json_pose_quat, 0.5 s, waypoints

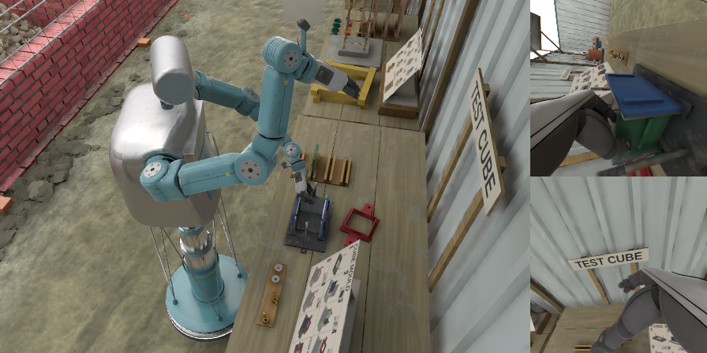R 514 -115 810, 24 72 -65, 85 -48 -22, 96, tips 15 -12 123, 21 106 124, 4 106 125. L 514 71 106, 62 -18 -76, 24 97 -4, 13, tips 15 -27 124, 16 -67 126, 7 -44 71. Base. Camera 346 -1014 1421, -2 68 -73, 100 0 -2
{"right": {"position": [0.514, -0.115, 0.810], "rotation": [0.290, -0.806, -0.418, -0.302], "gripper": 0.096, "thumb": [0.015, -0.012, 0.123], "index": [0.021, 0.106, 0.124], "middle": [0.004, 0.106, 0.125]}, "left": {"position": [0.514, 0.071, 0.106], "rotation": [0.339, 0.104, 0.933, -0.061], "gripper": 0.013, "thumb": [0.015, -0.027, 0.124], "index": [0.016, -0.067, 0.126], "middle": [0.007, -0.044, 0.071]}, "base": [0.000, 0.000, 0.000]}

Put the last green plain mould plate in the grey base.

{"right": {"position": [0.514, -0.115, 0.811]}, "left": {"position": [0.514, 0.081, 0.185], "rotation": [0.339, 0.104, 0.933, -0.060], "thumb": [0.015, -0.026, 0.124], "index": [0.016, -0.067, 0.125], "middle": [0.007, -0.043, 0.075]}}
